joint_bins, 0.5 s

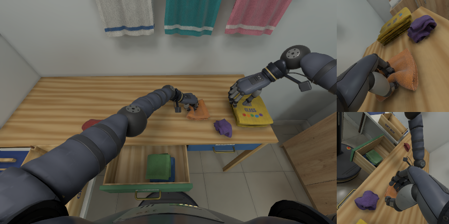R joints 80 64 -86 89 122 -76 -80, 489 -300 1014, 0 0 -100, -15 99 0, 28, tips 15 25 124, 21 68 125, 4 69 125, -12 68 122, -28 71 109. L joints 62 -17 -106 8 -29 42 93, 615 -140 803, 5 -21 -98, -24 95 -21, 9, tips 13 -33 124, 19 -58 125, 5 -56 125, -13 -52 122, -28 -52 109. Torso joints 763. Base. Head 0 54. Camera 121 0 1465, 58 0 -81, 0 -100 0

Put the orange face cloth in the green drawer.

128 129 128 130 128 128 128 76 128 128 128 128 128 128 128 128 128 128 128 128 128 128 128 165 175 103 238 114 86 185 0 128 128 128 128 129 128 128 129 128 128 128 128 128 128 128 128 128 128 128 128 128
